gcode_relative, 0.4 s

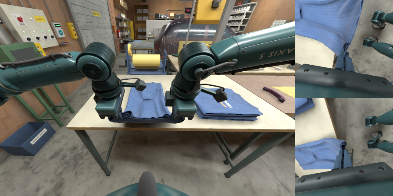R 364 -98 998, 21 -1 -98, -98 3 -21, 4. L 368 101 997, 21 0 -98, -98 3 -21, 4. Base. Head 0 36. Camera 117 0 1260, 81 0 -59, 0 -100 0

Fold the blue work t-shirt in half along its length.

T1 G91 G1 X-16.1 Y-0.3 Z32.3 A0.3 B7.0 C1.1 S0.0
T2 G91 G1 X-15.9 Y-0.3 Z32.3 A-0.1 B7.0 C-0.1 S0.0
